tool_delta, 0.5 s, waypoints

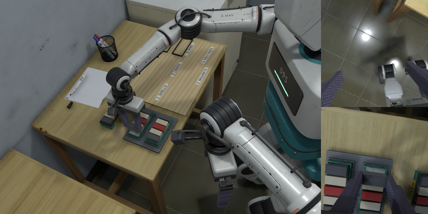R -205 958 667, 0 100 0, -89 0 46, 46. L 64 736 340, 0 100 0, -13 0 99, 128. Base. Camera 1036, -8 79 61, 99 10 0

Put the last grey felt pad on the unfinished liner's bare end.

R500501523499500501498 L500500500 B500500500
